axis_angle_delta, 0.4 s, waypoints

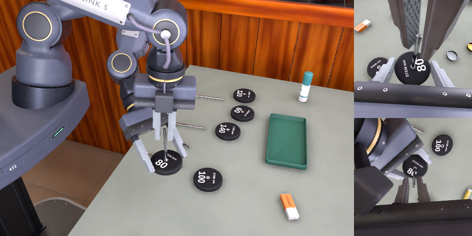R 478 79 181, -3 -8 -100, 89 45 -6, 15. L 478 80 105, 67 -37 -64, -48 -88 0, 69. Camera 765 -372 628, -39 69 -61, 88 48 -2

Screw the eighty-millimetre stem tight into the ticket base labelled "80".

right position: 0.0 0.2 0.0; rotation: 0.09 0.01 1.00 51.9
left position: 0.0 0.0 0.1; rotation: -0.42 -0.84 0.34 0.1; gripper: 5.9
